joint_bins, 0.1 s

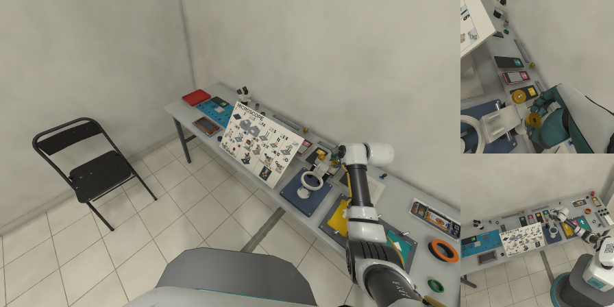R joints 24 24 84 20 -67 2, 572 -413 197, 7 -4 -100, 99 -10 7, 24, tips 15 25 124, 24 63 125, 7 66 125, -10 43 56, -22 42 51. Torso joints 444. Base. Camera 70 3 783, 65 7 -76, 10 -99 0

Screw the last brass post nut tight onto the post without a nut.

128 128 127 128 129 128 26 128 128 128 128 128 128 128 128 128 128 128 128 128 128 128 128 128 128 128
